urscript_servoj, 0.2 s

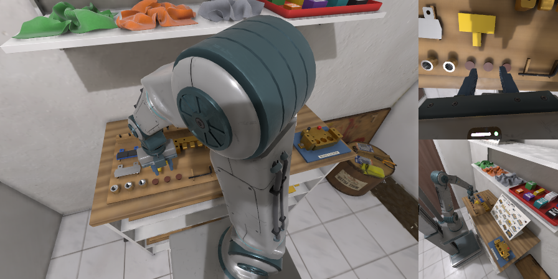R joints -58 9 -26 128 4 45 22, 361 199 76, 0 -1 -100, 13 -99 1, 41. Torso joints 462. Base. Head -15 49. Camera -1 129 611, 64 -17 -75, -26 -96 0
servoj([-1.0054, 0.1497, -0.4463, 2.2300, 0.0784, 0.7802, 0.3760])
rq_move(160)
set_torso([0.462])
set_base([0.000, 0.000, 0.0000])
set_head([-0.2657, 0.8477])

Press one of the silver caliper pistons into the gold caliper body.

servoj([-1.0717, 0.2216, -0.4160, 2.1571, 0.1307, 0.7864, 0.3446])
set_base([0.000, 0.000, 0.0002])
set_head([-0.2632, 0.8482])
